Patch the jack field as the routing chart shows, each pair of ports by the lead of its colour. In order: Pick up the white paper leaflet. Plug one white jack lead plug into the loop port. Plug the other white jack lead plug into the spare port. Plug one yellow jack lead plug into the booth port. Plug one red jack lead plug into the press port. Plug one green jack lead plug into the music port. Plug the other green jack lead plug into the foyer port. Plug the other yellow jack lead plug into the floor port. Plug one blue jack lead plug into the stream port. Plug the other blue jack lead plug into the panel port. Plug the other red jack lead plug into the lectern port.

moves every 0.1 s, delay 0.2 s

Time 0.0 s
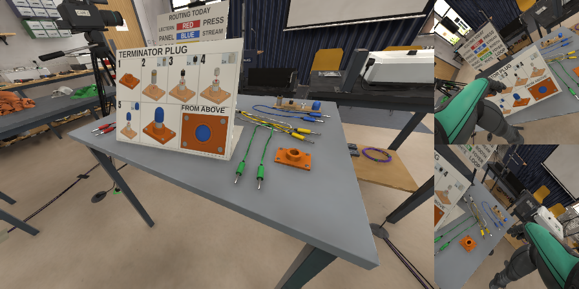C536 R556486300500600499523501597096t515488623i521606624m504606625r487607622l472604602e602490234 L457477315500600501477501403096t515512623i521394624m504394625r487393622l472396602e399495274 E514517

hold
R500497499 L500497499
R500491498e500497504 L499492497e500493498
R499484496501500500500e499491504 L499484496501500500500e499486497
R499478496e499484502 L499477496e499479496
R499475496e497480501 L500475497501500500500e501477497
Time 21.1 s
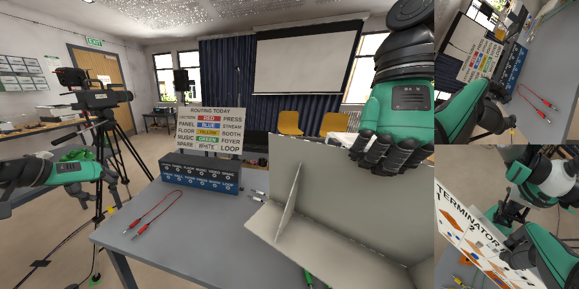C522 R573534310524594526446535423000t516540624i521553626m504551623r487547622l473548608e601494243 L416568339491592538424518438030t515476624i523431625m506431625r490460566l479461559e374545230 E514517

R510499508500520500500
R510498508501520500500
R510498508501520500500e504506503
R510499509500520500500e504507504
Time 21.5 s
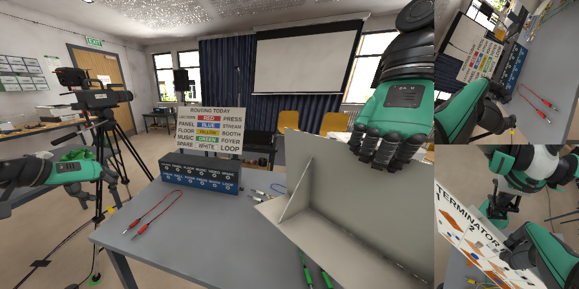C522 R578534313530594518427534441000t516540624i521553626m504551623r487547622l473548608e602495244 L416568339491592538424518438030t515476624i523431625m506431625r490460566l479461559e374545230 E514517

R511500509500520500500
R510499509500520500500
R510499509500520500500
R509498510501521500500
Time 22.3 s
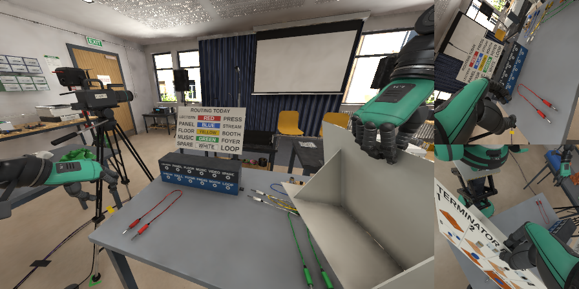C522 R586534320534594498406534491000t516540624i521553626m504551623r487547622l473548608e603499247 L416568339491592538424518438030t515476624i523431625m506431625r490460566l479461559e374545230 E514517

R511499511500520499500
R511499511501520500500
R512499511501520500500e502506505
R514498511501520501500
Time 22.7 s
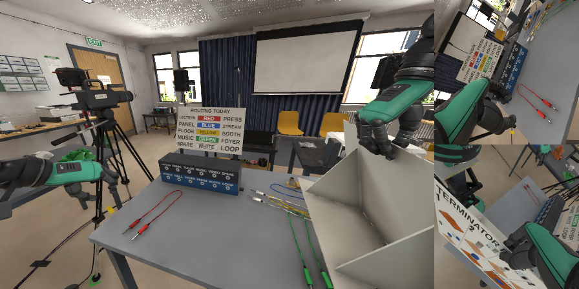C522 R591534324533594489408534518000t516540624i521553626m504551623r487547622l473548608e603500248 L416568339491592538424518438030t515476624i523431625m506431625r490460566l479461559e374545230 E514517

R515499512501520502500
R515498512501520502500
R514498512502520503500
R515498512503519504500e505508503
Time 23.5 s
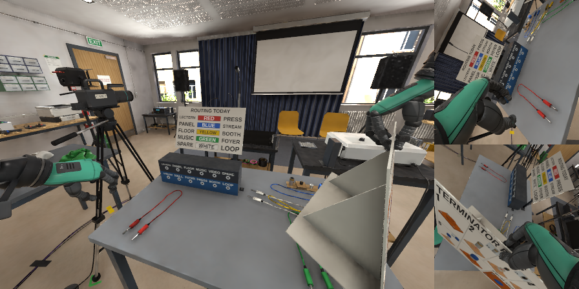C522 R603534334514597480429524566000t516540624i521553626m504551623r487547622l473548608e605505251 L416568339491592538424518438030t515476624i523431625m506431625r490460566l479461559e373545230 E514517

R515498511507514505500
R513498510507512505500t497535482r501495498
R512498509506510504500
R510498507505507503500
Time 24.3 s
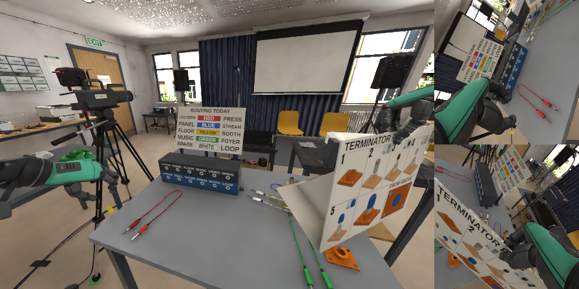C522 R612534342499600493449506586000t515540625i521553626m504551623r487547622l473548608e609508248 L416568339491592538424518438030t515476624i523431625m506431625r490460566l479461559e373545230 E514517

hold
hold
hold
hold
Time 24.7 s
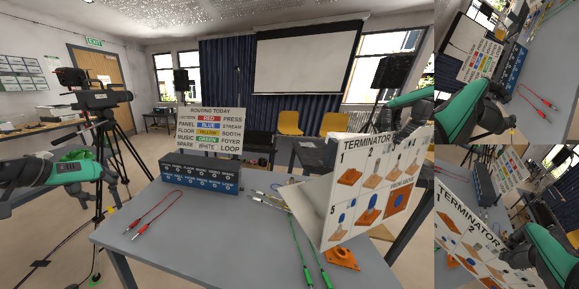C522 R612534342499600493449505586000t515540625i521553626m504551623r487547622l473548608e609508248 L416568339491592538424518438030t515476624i523431625m506431625r490460566l479461559e374545230 E514517

B500500499
B502500493
B505500483
B510499470
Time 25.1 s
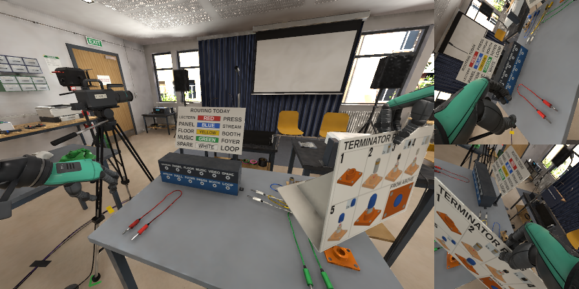C522 R612534342499600493449505586000t515540625i521553626m504551623r487547622l473548608e609508248 L416568339491592538424518438030t515476624i523431625m506431625r490460566l479461559e374545230 E514517

B514499457
B517498446
B520498436
B522497428
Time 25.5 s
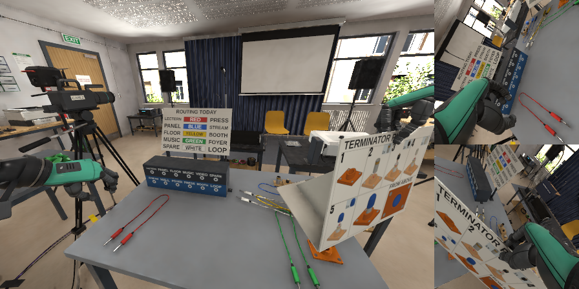C522 R612534342499600493449505586000t515540625i521553626m504551623r487547622l473548608e609508248 L416568339491592538424519438030t515476624i523431625m506431625r490460566l479461559e374545230 E514517

B524498422
B525497419
B526497417
B526496418
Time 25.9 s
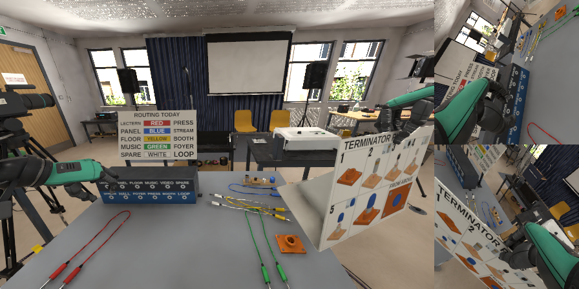C522 R612534342499600493449505586000t515540625i521553626m504551623r487547622l473548608e609508248 L416568339491592538424518438030t515476624i523431625m506431625r490460566l479461559e374545230 E514517

B525497421
B523497426
B520498433
R499498498500500500500 B517498443
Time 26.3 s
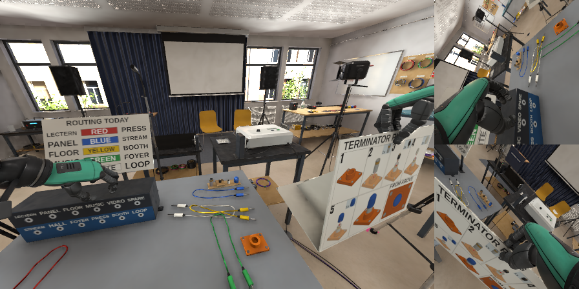C522 R612534342499600493449505586000t515540625i521553626m504551623r487547622l473548608e609508247 L416568339491592538424518438030t515476624i523431625m506431625r490460566l479461559e373545230 E514517

B514499454
B511499466
Rt497535481r502494497 B507500479
hold
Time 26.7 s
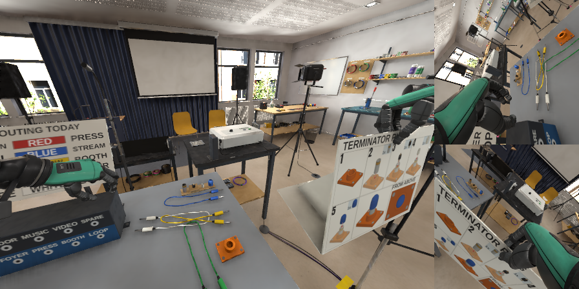C522 R612534342499600493449505586000t515540625i521553626m504551623r487547622l473548608e609508248 L416568339491592538424518438030t515476624i523431625m506431625r490460566l479461559e373545230 E514517

hold
hold
hold
hold
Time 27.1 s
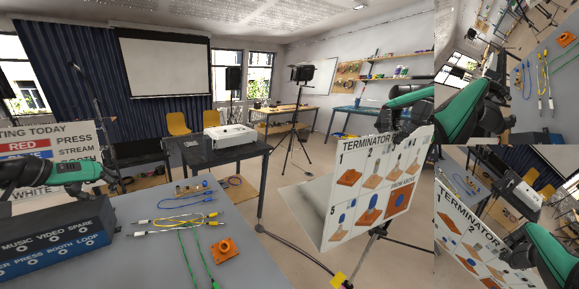C522 R612534342499600493449505586000t515540625i521553626m504551623r488547622l473548608e609508248 L416568339491592538424518438030t515476624i523431625m506431625r490460566l479461559e374545230 E514517

hold
E511504
E536513
E570526
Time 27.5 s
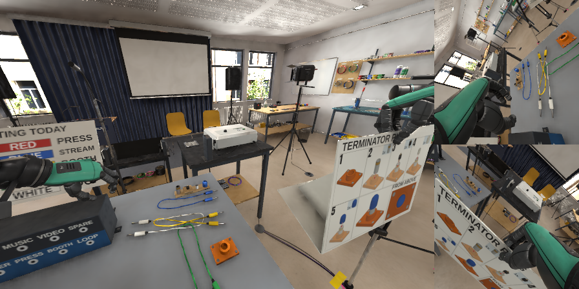C522 R613534341499600493450505586000t515540625i521553626m504551623r488547622l473548608e609508247 L416568340491592538424518438030t515476624i523431625m506431625r490460566l479461559e373545231 E514517

E604539
E630548
E642552
E639551
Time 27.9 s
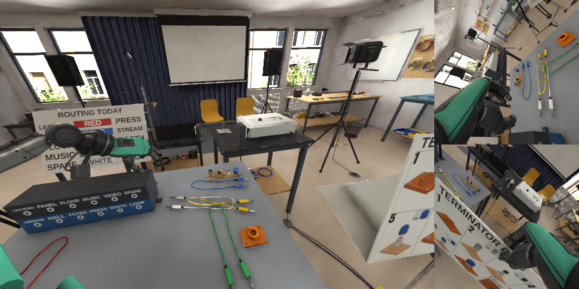C529 R644532297496600494482505598000t515540625i521553626m504551623r488547622l473548608e609506210 L458566362505592539407518468030t515476624i523431625m506431625r490460566l479461559e381543274 E534524

E620544
E588533
hold
hold
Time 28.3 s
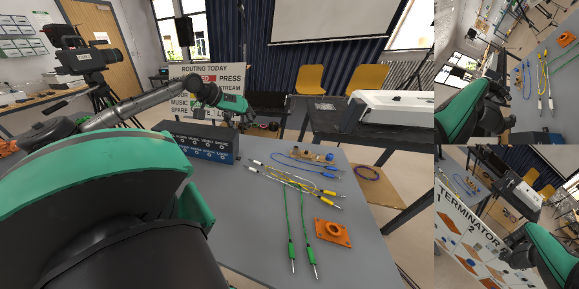C537 R657529217494600497534505594000t515540625i521553626m504551623r488547622l473548608e583503159 L530563367524592531403518519030t515476624i523431625m506431625r490460566l479461559e419540329 E564536

hold
hold
hold
hold
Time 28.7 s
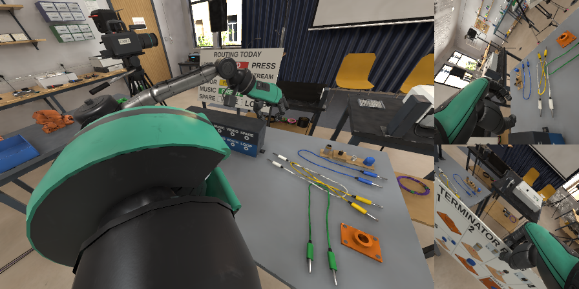C539 R655529205494600497541505591000t515540625i521553626m504551623r488547622l473548608e577503153 L540563364526592529405518526030t515476624i523431625m506431625r490460566l479461559e427540336 E569537

hold
L503508499499507501500
L507516498498514503500
L510521498498522506500
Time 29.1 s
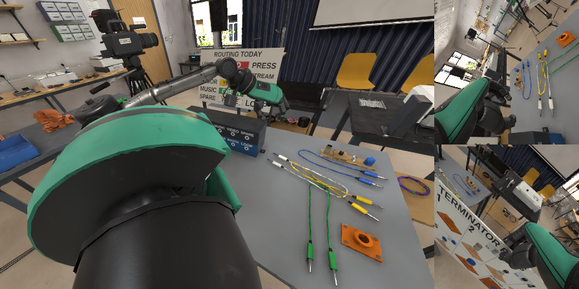C539 R655529205494600497541505591000t515540625i521553626m504551623r488547622l473548608e577503153 L541564364526592528406518529030t515476624i523431625m506431625r490460566l479461559e428540337 E569537

L511521498498527507500
L512522498498533509500
L512522498499537510500
L512521497501539511500
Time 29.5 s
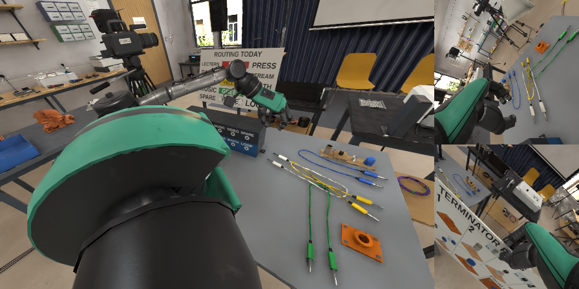C539 R655529205494600497541505591000t515540625i521553626m504551623r488547622l473548608e577503153 L545573362525596516421511561030t515476624i523431625m506431625r490460566l479461559e438539345 E569537

L511520497502539511500
L510520497504539510500
L510520497505539510500
L510520496507540509500
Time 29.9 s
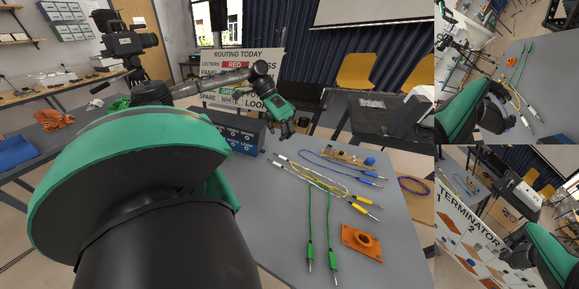C539 R655529204494600497541505591000t515540625i521553626m504551623r488547622l473548608e577503153 L550582361516598507464499593030t515476624i523431625m506431625r490460566l479461559e458537354 E569537

L511520496508540508500
L510520496509539507500e543497503
L510520496509537506500e537497500
L509519496509534504500e532498499
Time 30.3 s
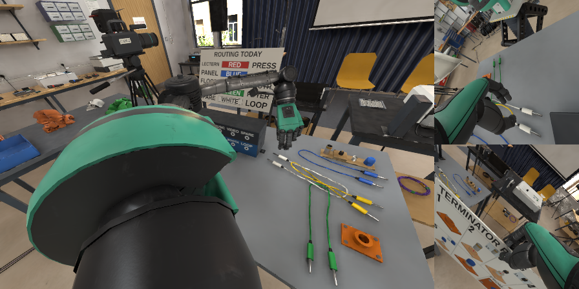C539 R655529204494600497541505591000t515540625i521553626m504551623r488547622l473548608e577503153 L554590359510599510519488597030t515476624i523431625m506431625r490460566l479461559e478537357 E569537

L508521495508530502500
L508520496507525501500
L507520496506521501500
L505519498504515500500
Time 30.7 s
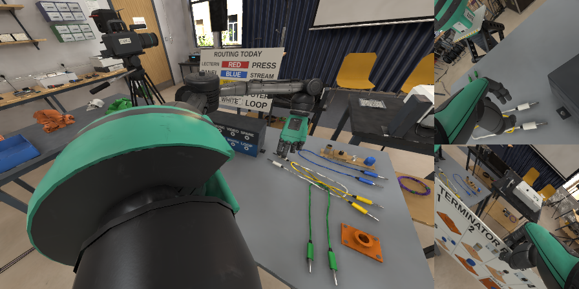C539 R655529204494600497541505591000t515540625i521553626m504551623r488547622l473548608e577503153 L558598358512598517559479578030t515476624i523431625m506431625r490460566l479461559e488537357 E569537

L503517498503509500500
Rt498535481i498478489r501495497 L501510500
hold
L499500500
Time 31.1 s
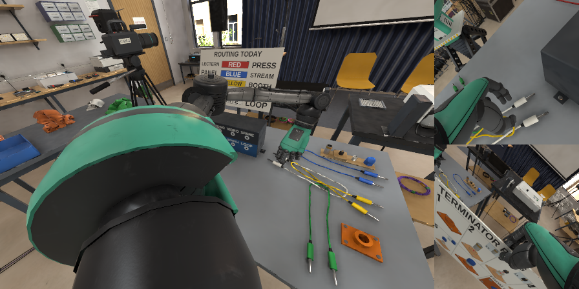C539 R655529205494600497541505591000t515540625i521553626m504551623r488547622l473548608e577503153 L559605357514597520570476567030t515476624i523431625m506431625r490460566l479461559e492538356 E569537

hold
Rt498534482i498476489
L499501500499500501500
L499503501497500502500t501491498i500504499m500504499r500500499l500500499
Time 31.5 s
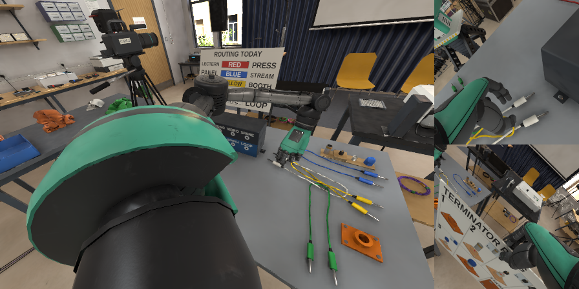C539 R655529204494600497541505591000t516541625i521553626m504551623r488547622l473548608e577503153 L559605357514597520570476568030t515476624i523431625m506431625r490460566l479461559e492538356 E569537

L498505501495500505500t500499500i500501500m500501500r500500501l499500500
L497507502493500507500t500494499i500503499m500503499r500500499l500499500
L496508502492501508500t501483495i499509498m500508497r500500498l500499498
L496509502492500508500t500499500i500500501m500501500r499500500l501500500
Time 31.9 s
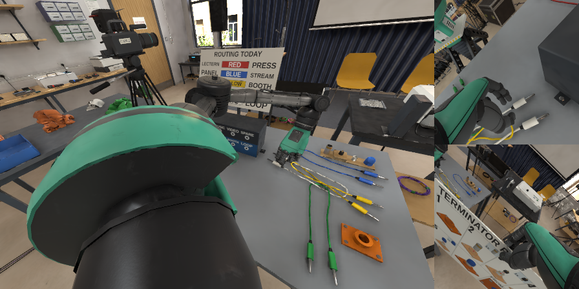C539 R655529205494600497541505591000t516540625i522553626m504551623r488548622l473548608e577503153 L559607357508599514571485569024t515472623i523433625m506433624r490460566l478461559e495539356 E569537

L496511501493500506500t501491497i500504499m500505499r500500499l500500499
L497515501495500505500t499511503i501496501m500496502r500500502l500500501
L498516501m500497502l500500501
L499514500r500500501
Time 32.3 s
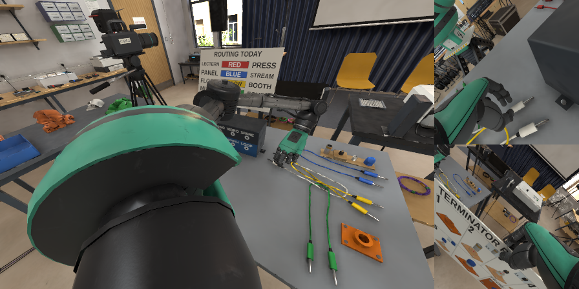C539 R655529204494600497541505591000t516540625i522553626m504551623r488548622l473548608e577503153 L557612358499600503572498569011t516463621i523437624m506437623r490460565l478460558e500543354 E569537

L499509501500500500500
L499504500
hold
hold
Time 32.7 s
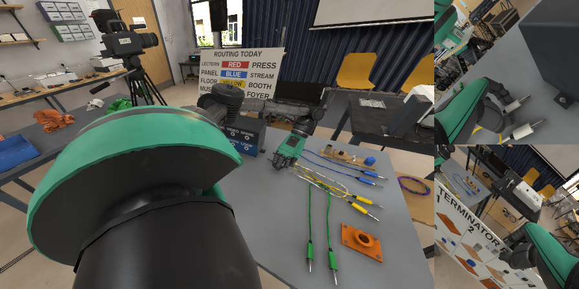C539 R655529204494600497541505591000t516540625i522553626m504551623r488548622l473548608e577503153 L556616358497600503572500569024t515473624i524434625m506434625r490460566l478461559e502544353 E569537

hold
hold
L500500500
L500502500
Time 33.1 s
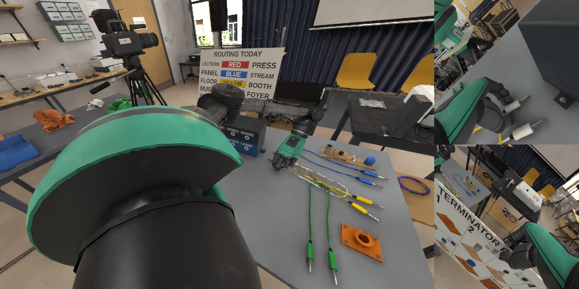C539 R655529204494600497541505591000t516540625i522553626m504551623r488548622l473548608e577503153 L556616358498600503572500569024t515473624i524434625m506434625r490460566l478461559e502544353 E569537

L500505500e503498499
L500499500e500500500
L500499500
hold
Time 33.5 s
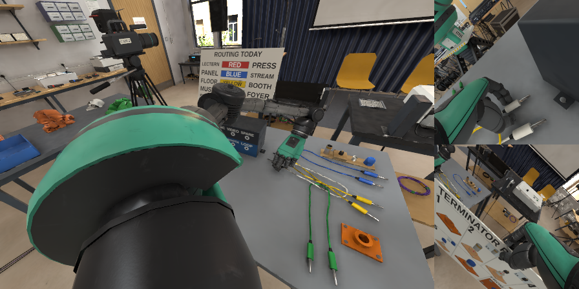C539 R655529205494600497541505591000t516540625i522553626m504551623r488548622l473548608e577503153 L557617358498600503572500569024t515473624i524434625m506434625r490460566l478461559e503544354 E569537

hold
hold
hold
Lt500499501m500502500
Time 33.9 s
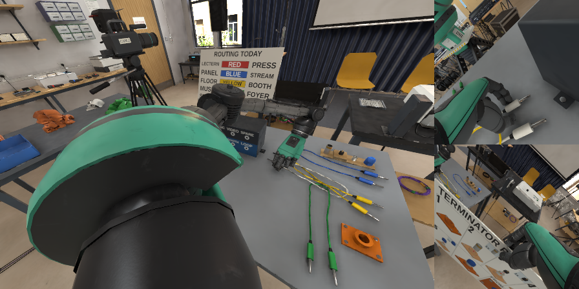C539 R655529204494600497541505591000t516540625i522553626m504551623r488548622l473548608e577503153 L557616358498600503572500569024t515473624i524434625m506433625r490460566l478461559e502544353 E569537

L499500501t500496501i500503501m500505500
Lt500495500m500505500
Lt500494500i500505500m500505500
Lt500494500i500507500m500505500
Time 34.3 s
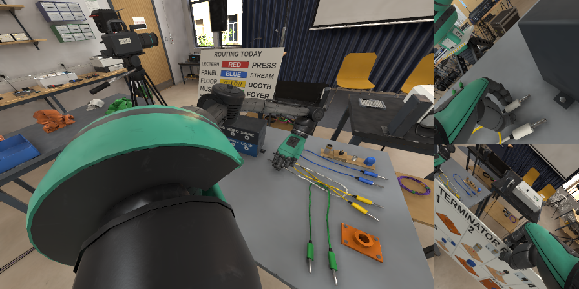C539 R655529204494600497541505591000t516540625i522553626m504551623r488548622l473548608e577503153 L557616358498600503572500569019t515470625i524436626m506438625r490460566l478461559e502544354 E569537

L499500500t500495500i500506500m500505500
Lt500499500i500506500m500501500
Lt501493498i499503499m500503499
Lt501485495i499506497m500506497r500500497l501500498
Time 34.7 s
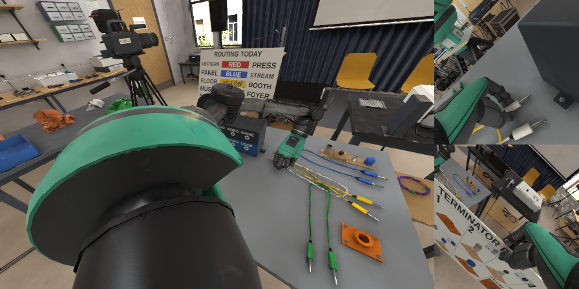C539 R655529204494600497541505591000t516540625i522553626m504551623r488548622l473548608e577503153 L556616358498600503572500569012t515468625i524441626m506441626r490460566l478461559e502544354 E569537

Lt502477492i498508496m500509495
Lt502478492i498510496m499510495r500500497l501500497
Lt502478492r500500497
Lr500500497l500500498
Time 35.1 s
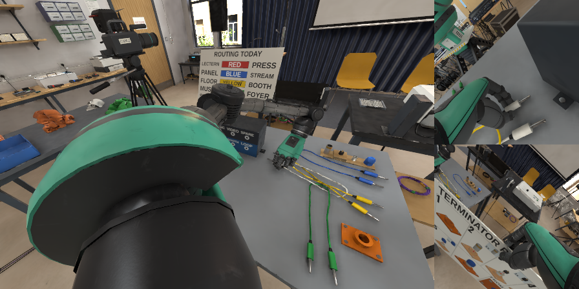C539 R655529204494600497541505591000t516540625i522553626m504551623r488548622l473548608e577503153 L556616358498600503572500569010t515466625i524441625m507441625r490460563l479461557e502544354 E569537

L499494500502500498500r500500497l500500498
L498484499506499494500
L495477496510493491500r500499497l500499498
L492477494512484490500
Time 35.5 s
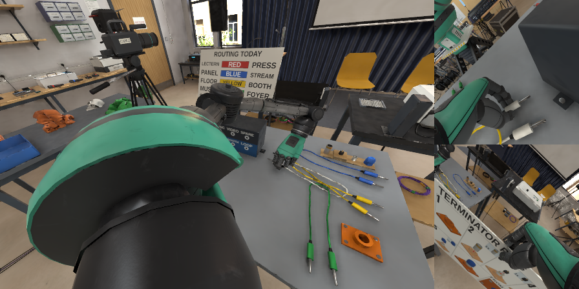C539 R655529204493600497541505591000t516540625i522553626m504551623r488548622l473548608e577503153 L556614358501600506572495570009t515466625i524441625m506441625r490460560l479461554e498543355 E569537

L490481492512476490500r500499498l500499498
Rt499534482i497476488m501492495r500496497 L489483492512470492500
L489485491510466495500r500499498l500499498
L490487492506463497500
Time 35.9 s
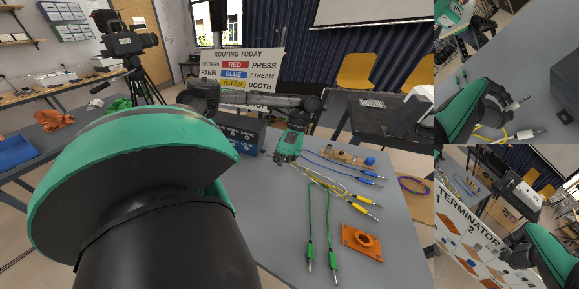C539 R655529204494600497541505591000t516540625i522553626m505551623r488548622l473548608e577503153 L553606356509596526546473585009t515466625i524441625m506441625r490459558l478459552e483539357 E569537

L491489492503462499500
L491490493502462500500r499498499
L491490494502463500500
L491491494502463500500
